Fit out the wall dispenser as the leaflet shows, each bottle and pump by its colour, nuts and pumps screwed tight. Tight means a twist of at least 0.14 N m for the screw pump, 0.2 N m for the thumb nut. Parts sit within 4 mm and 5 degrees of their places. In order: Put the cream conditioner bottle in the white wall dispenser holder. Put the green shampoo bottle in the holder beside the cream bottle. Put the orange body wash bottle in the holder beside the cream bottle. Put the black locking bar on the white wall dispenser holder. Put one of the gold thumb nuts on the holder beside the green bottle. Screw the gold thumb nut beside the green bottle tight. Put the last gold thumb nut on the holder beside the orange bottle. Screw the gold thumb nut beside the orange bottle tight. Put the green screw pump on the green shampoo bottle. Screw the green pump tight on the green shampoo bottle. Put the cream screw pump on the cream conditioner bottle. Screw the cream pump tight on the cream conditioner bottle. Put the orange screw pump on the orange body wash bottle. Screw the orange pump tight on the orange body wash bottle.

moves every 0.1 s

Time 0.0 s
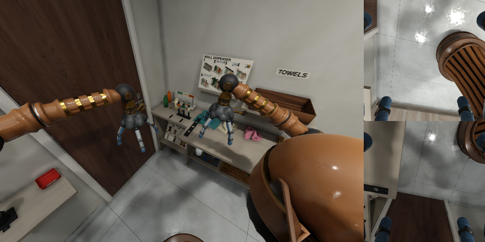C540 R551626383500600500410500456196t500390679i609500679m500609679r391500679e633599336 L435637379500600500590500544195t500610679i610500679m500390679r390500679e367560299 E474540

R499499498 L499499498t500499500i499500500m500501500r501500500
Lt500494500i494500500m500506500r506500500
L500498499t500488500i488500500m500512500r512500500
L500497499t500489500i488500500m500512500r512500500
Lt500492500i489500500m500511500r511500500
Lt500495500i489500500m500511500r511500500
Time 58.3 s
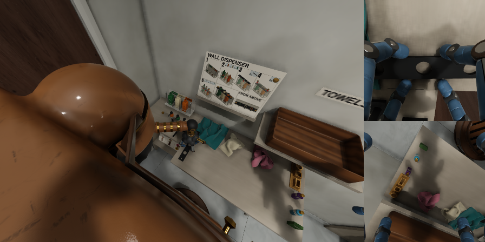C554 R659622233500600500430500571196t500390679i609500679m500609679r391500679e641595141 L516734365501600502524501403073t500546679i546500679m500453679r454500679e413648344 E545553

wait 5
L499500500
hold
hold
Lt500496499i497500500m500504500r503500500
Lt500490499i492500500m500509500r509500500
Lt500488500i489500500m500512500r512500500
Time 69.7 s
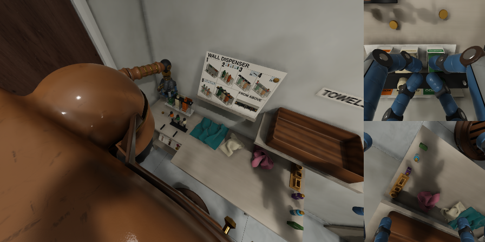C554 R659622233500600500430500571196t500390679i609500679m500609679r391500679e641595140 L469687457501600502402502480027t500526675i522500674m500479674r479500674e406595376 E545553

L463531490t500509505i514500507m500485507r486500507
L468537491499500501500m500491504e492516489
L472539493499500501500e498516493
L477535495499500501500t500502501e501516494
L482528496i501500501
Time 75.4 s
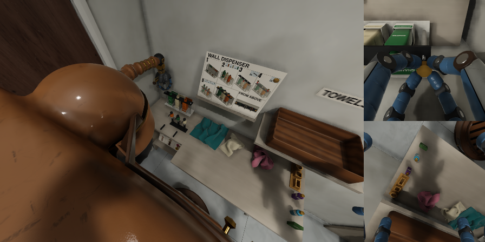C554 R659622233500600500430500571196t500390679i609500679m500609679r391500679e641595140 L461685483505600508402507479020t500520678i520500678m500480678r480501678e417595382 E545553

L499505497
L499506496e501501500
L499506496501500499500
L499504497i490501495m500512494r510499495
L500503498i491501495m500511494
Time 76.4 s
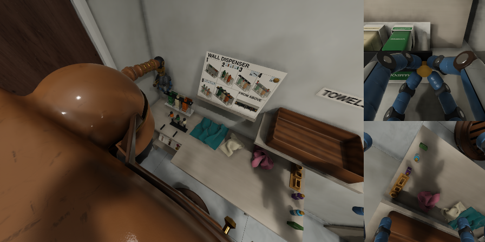C554 R659622233500600500430500571196t500390679i609500679m500609679r391500679e641595140 L461690482506599509402508480020t500520678i520500678m500480678r480501678e416597382 E545553

L501499500
L500500500500500500500i490500495m500511494r510499495
L500501499t500490495i488500494m500513493r512499494
L500502499t500489494i487500493m500515492r513499493
L499502499i486500492m500516491r514499492
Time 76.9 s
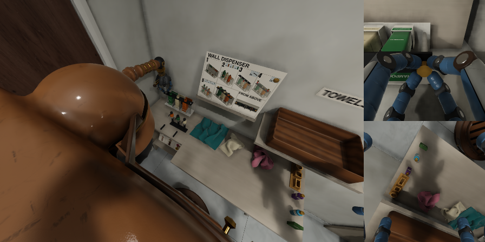C554 R659622233500600500430500571196t500390679i609500679m500609679r391500679e641595140 L461691483506599509402508480020t500519678i520500677m500480678r480500678e417598382 E545553

L500501499r514500493
Lt500491495i489501495m500515492r513500494
Lt500489494i487501493m500517490r514500492
Li487501494r515500492
Lt500492496i490501495m500513493r511500494
L500499499502500499500t500497499i497500499m500504498r504500499
L500498498504500497500t500501500i501500500m500499500r499500500
L499497498505500496500t500501500i501500500m500499500r499500500
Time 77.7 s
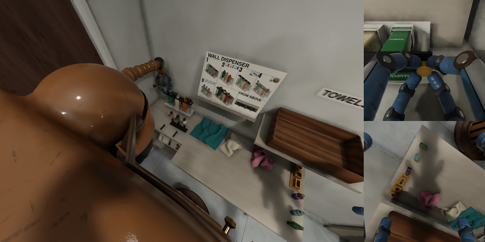C554 R659622233500600500430500571196t500390679i609500679m500609679r391500679e641596140 L461691483507599511403510480022t500520678i521500678m500479679r479500679e415598381 E545553

L499496499504498497500t500502500i502500500m500498500r498500500
L500497499502490497500t500502499i502500499r498500499
L500498498499481496500t500503499i503500499m500497499r496500499e499501499
L500499498497469495500t500503499m500497500r497500500
L500499499496460494500t500502500i501500500
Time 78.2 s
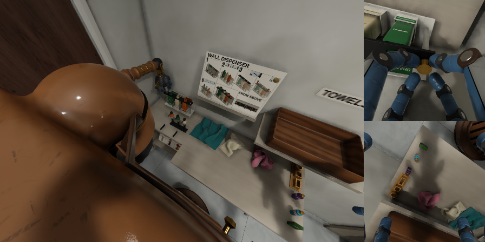C554 R659622233500600500430500571196t500390679i609500679m500609679r391500679e641595140 L461690483510598516413516453029t500524677i524500677m500476678r475500678e411600378 E545553

L500499498496456493500t500502501i501500501m500498501r498500501e503505500
L499498499496455493500i502500501m500498500
L499498499495456492500t500501501i502500501e504504501
L500499498495456492500
L500499499496456493500t500501500
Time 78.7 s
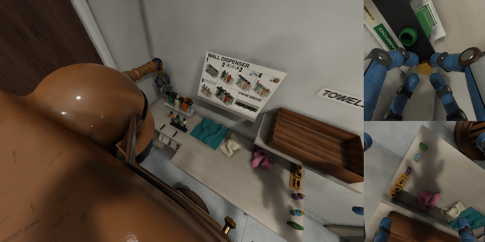C554 R659622233500600500430500571196t500390679i609500679m500609679r391500679e641596140 L461690483511598515482517403034t500527679i526500678m500473678r474500678e412603377 E545553

L500500498496456494500e504505501
L500498499495455493500
L500498499496457493500
L500499498497465494500e502504500
L499499498497475496500
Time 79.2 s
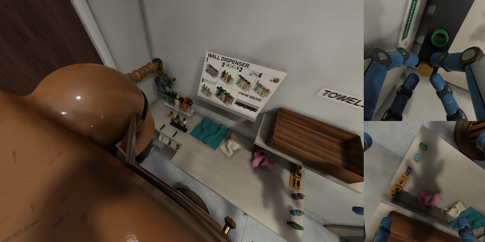C554 R659622233500600500430500571196t500390679i609500679m500609679r391500679e641595140 L461690483510598516558507419035t500527678i527500678m500473678r474500678e412606376 E545553

L499498499498483498500
L500500499498488499500
L500499499499493499500
hold
hold
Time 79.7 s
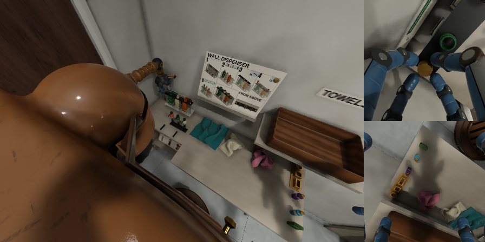C554 R659622233500600500430500571196t500390679i609500679m500609679r391500679e641595140 L461690483510598515574503432035t500527678i526500678m500473678r474500678e413606377 E545553

hold
L500499499499500501500t500495500i496500500m500504500r504500500
Lt500491500
L501499499498501501500t500496500i496500500m500504500r504500500
L500499499498502502500t500498500i496500500m500504500r505500500
L500499499500508502500t500502500i496500500m500504500
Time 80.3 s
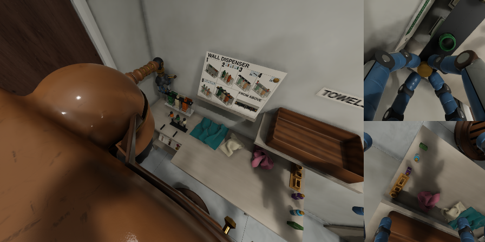C554 R659622233500600500430500571196t500390679i609500679m500609679r391500679e641595140 L461690483508599512573502431025t500522679i522500679m500477679r477500679e416605378 E545553

L499500499502516502500t500500501i498500500m500502500r501500500e501495503
L499500499503529504500t500496498i495500497m500505497r506499496e501490505
L500499498503541505500t500491496i489500494m501511494r512499493
L500499499503546505500t500488493i484501490m501516491r517499490e503493504
L500498499504546505500
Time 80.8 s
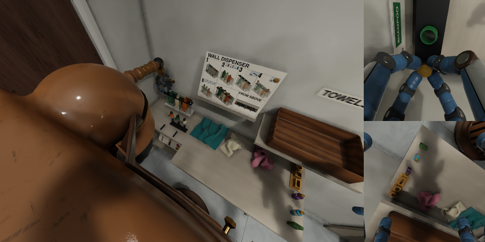C554 R659622233500600500430500571196t500390679i609500679m500609679r391500679e641595140 L461691483508599512520510403020t500520678i520499678m499480678r480501678e415602379 E545553

L500498499504547506500i485501492
L499498499504547506500e503494504
L499498499504546506500i486501493
L499498499504546506500t500490495
L499498499504547505500e502495503
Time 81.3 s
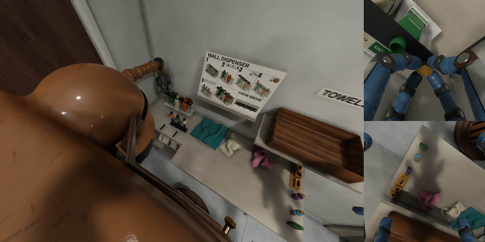C554 R659622233500600500430500571196t500390679i609500679m500609679r391500679e641595140 L461691483508599512436514425020t500520678i519499677m499480678r480501678e415600380 E545553

L500498499504547505500
L500498499505546506500
L499498499505546506500e501496502
L499498499504547506500
L499498500504547506500
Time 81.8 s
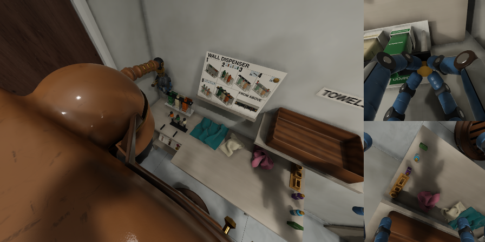C554 R659622233500600500430500571196t500390679i609500679m500609679r391500679e641595140 L461691482508599511400507505020t500520678i519499677m499480678r479501678e415597381 E545553

L500498500505546505500e501496502
L500498500505546505500
L500498500505547505500i487502493
L500498500505547506500e502496502
L500498500505546506500
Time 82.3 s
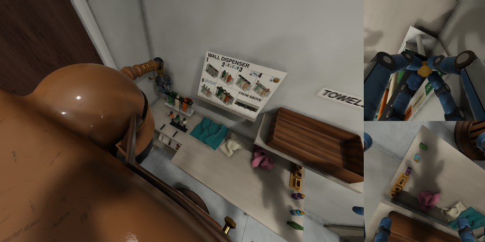C554 R659622233500600500430500571196t500390679i609500679m500609679r391500679e641595140 L461691483508599511442495581020t500520678i519499677m499481677r479501678e415596381 E545553

L500498500505546505500
L500498500504544505500e502498501
L500498500504536504500t500489494i488502494m502514492r516498491
L500498500503525502500
L501498500502512501500
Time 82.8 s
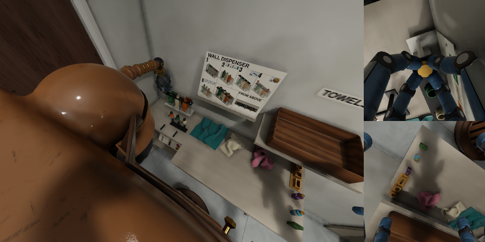C554 R659622233500600500430500571196t500390679i609500679m500609679r391500679e641595140 L461691483508599511511488599020t500520678i519500677m499481677r480501678e415595382 E545553

hold
hold
L500497499502499499500t500493496i493501496m501508496r510499495
L500496499503499498500t500499499i499500499m500502499r502500499
L500496499503500498500t500501500i501500500m500499500r499500500
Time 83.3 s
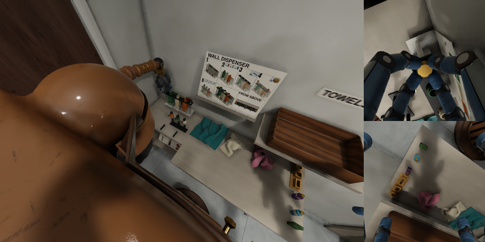C554 R659622233500600500430500571196t500390679i609500679m500609679r391500679e641595140 L461691482508599513513486598021t500521678i520500677m499480677r479500678e413595381 E545553

L500496499503498498500t500502500i501500500m500499500r498500500e494498497
L500497499501489497500t500502500i501500500m500499500e497499498
L500498499499478496500t500503500i502500499m500499499r498500499
L501499498497466494500t500503500i503500500m500498499r497500500e503515498
L501499498495457493500e507532493
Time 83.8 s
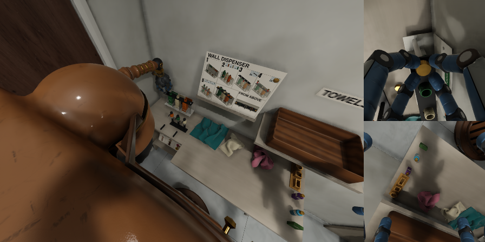C554 R659622233500600500430500571196t500390679i609500679m500609679r391500679e641596140 L461690483510598516481486597028t500525678i523500677m500477677r476500678e411597379 E545553

L500500498495452492500m499499499e512546490
L500500499495450492500m500501500e518550488
L500500499495450493500t500501500m500500501e525548490
L499501498495450493500m500500501e523535493
L500501498495451493500
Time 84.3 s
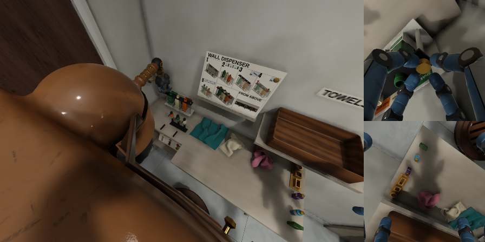C554 R659622233500600500430500571196t500390679i609500679m500609679r391500679e641595140 L461690483511598516409504541031t500526678i524500677m499476678r475500678e419621373 E545553

L500499498495451493500r499500500
L501499498495451493500i502500501m500498501
L500499499495452493500t500501500r498500500
L500499499494452492500m501498501e510506501
L500500499495451492500i502500501m501498501r499500501
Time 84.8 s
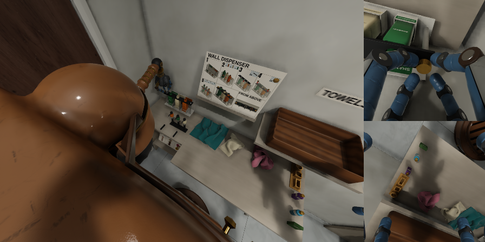C554 R659622233500600500430500571196t500390679i609500679m500609679r391500679e641595140 L461690483511598515415517451033t500527678i526500678m500474678r473500678e424626371 E545553

L500499499495451493500
L500498498495452493500m500499500
L500499498495452492500e511506500
L500499499495452492500
L499499499495451493500
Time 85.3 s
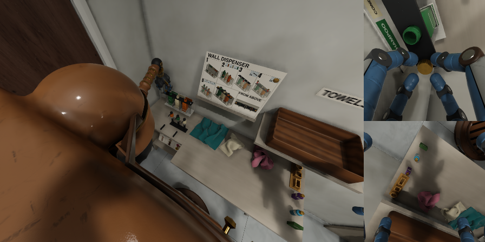C554 R659622233500600500430500571196t500390679i609500679m500609679r391500679e641596140 L461690483511598515492516402034t500527678i527500679m500473679r473500679e430631370 E545553

L500500499495451493500e512506500
L500499499495454493500
L500499499496463494500
L500499499498472496500
L499499499498481498500
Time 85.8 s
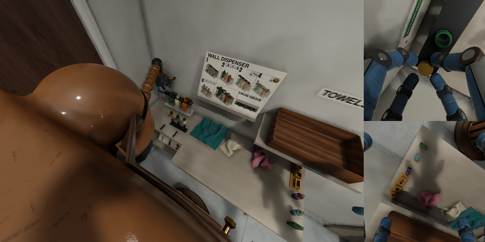C554 R659622233500600500430500571196t500390679i609500679m500609679r391500679e641596140 L461690483510598515565505424035t500527678i527500679m500473679r473500679e435635370 E545553

L500499498498488499500
L500499499499494500500
hold
hold
Lt500498500i497500500m500503500r504500499
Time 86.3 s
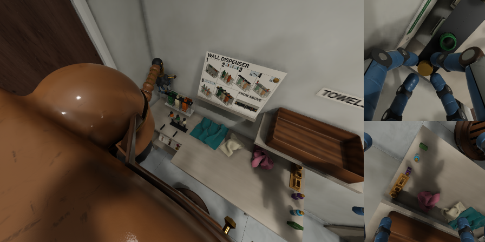C554 R659622233500600500430500571196t500390679i609500679m500609679r391500679e641596140 L461690483509598515574503432034t500527678i527500679m500473679r473500679e436635370 E545553

L500499499499500501500t500496500i495500500m500505500r506500499
L500499499498500501500i495500500r505500500
L500499499498502501500t500496500i495500500m500505500r504500500
L500499499499508502500t500496500i495500500m500505500r504500500
L500500499501516502500t500496501r500499500e496494504
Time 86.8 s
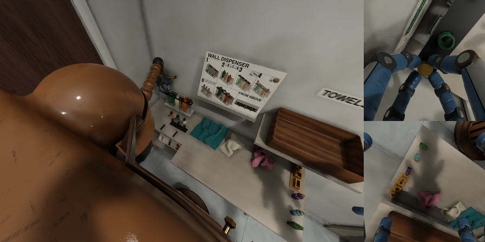C554 R659622233500600500430500571196t500390679i609500679m500609679r391500679e641596140 L461690483508599512567504426023t500522679i521500680m500479680r478501680e437633372 E545553

L500501499503530504500t500499499i496500498m500503498r504499498
L499500499504543505500t500495496i490501494m500510494r511499494
L499500499504548506500t500491494i484501491m500516491r518499491
L499500499503549506500t500489494i483501490m501517490r519499490e492490503
L499499499503549506500t500490495
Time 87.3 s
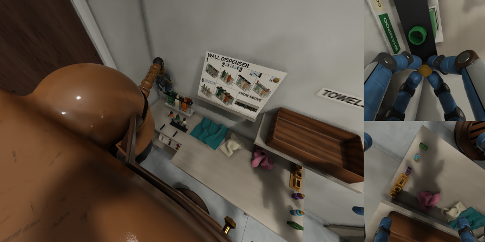C554 R659622233500600500430500571196t500390679i609500679m500609679r391500679e641595140 L461691483507599512490512401020t500520677i519500678m500481678r480500678e432629373 E545553

L499499499504549505500
L499499499504549505500i484500491m500516491e491490503
L499499499504548506500
L499499499504548506500
L499499499505549505500
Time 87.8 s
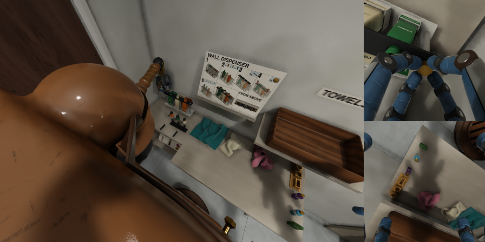C554 R659622233500600500430500571196t500390679i609500679m500609679r391500679e641595140 L461691483508599511413512451020t500520677i518500677m500481678r479500679e427625374 E545553

L499499500505549505500
L499498500505548506500e493489504
L499499500505548506500i486501493
L499499500504549506500e493486505
L499498500504549506500
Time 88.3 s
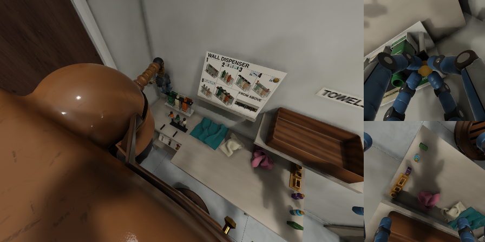C554 R659622233500600500430500571196t500390679i609500679m500609679r391500679e641595140 L461691482507599511409502542020t500520678i518500677m499481678r479501679e423619375 E545553

L500498500505549505500r519499489e493487504
L500498501505549505500e488477505
L500498501505548505500e486465510
L500498500505548505500e486459511
L500498500505546505500e491463510
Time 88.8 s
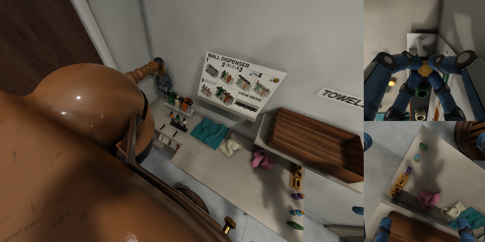C554 R659622233500600500430500571196t500390679i609500679m500609679r391500679e641595140 L461691483507599511480490598020t500521678i518500677m500482677r479501679e416604379 E545553

L500498500504538504500m500514493e497478507
L501498500503527502500
L501498500502513500500
hold
hold
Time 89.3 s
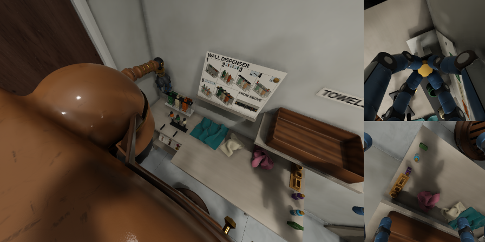C554 R659622233500600500430500571196t500390679i609500679m500609679r391500679e641595140 L461691482508599511514488598020t500521678i519500678m500482677r479501679e415599380 E545553

L500498500502500499500i488500494m500512494r518500490
L500497500503500498500t500496498i494500498m500506498r508500496
L500497499503499498500t500501500i501500500m500501500r499500500
L501497499503497498500m500499500
L501498500501489497500t500502500i502500499m500499499r499500499
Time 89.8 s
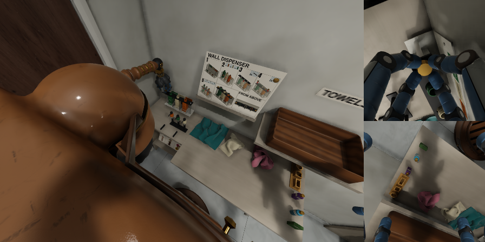C554 R659622233500600500430500571196t500390679i609500679m500609679r391500679e641595140 L461690483509598515510484598023t500522678i521500678m500479678r478501679e412599378 E545553

L501498500498477495500t500503500i502500499m500498499r498500499
L501499499497464494500t500504500i503500500m499497499r496500500e507522496
L501498499496454493500e513541490
L501499499495450492500t500501500e521549489
L500500498495450492500e521538492
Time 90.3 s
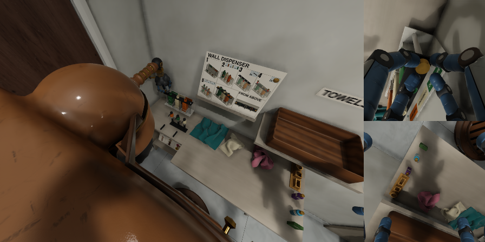C554 R659622233500600500430500571196t500390679i609500679m500609679r391500679e641595140 L461689483511598515436495577030t500526678i524501678m499476677r474501679e416614374 E545553

L500501498495451493500
L500499499495451493500
L499499498495451493500
L500499498495451493500i502500500m500499501r499500500
L501499499495451493500t500501500i503500500m501498501e509507500
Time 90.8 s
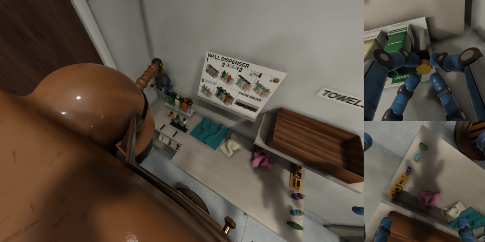C554 R659622233500600500430500571196t500390679i609500679m500609679r391500679e641596140 L461690483510598516401511493031t500526678i525500678m499475678r473501679e422624372 E545553

L500499499495452492500i503500501
L499499499495452492500m500498501
L500499499495451492500m500498501
L501499498495451493500
L500499498495452493500e510505501
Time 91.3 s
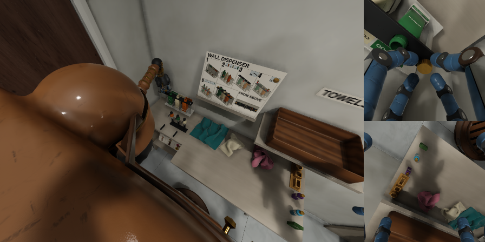C554 R659622233500600500430500571196t500390679i609500679m500609679r391500679e641595140 L461690483510598516450519416034t500527678i527500679m500473679r473501679e427629371 E545553

L500499499495452492500
L499499499495451492500t500501501
L500499499495451493500
L500499499495452493500e511506501
L500499499495455493500
